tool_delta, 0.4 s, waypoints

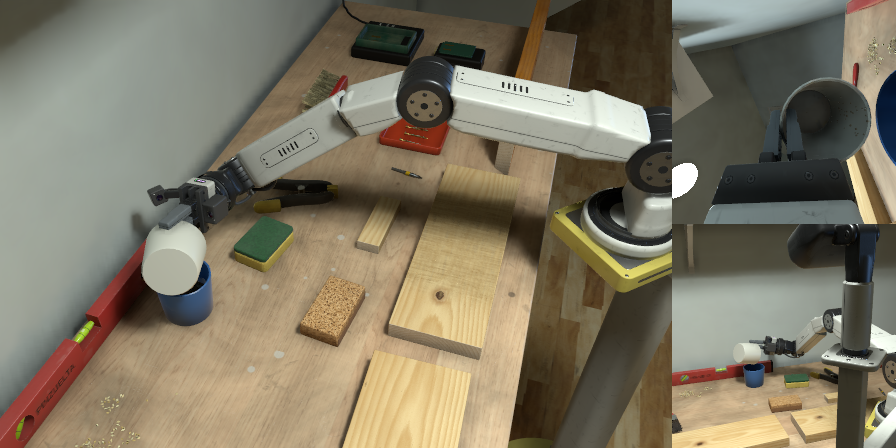R -232 630 694, -41 -19 -89, 2 98 -22, 5. Camera 805, 0 67 74, 100 0 0

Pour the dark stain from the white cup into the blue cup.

R500501502500500500495
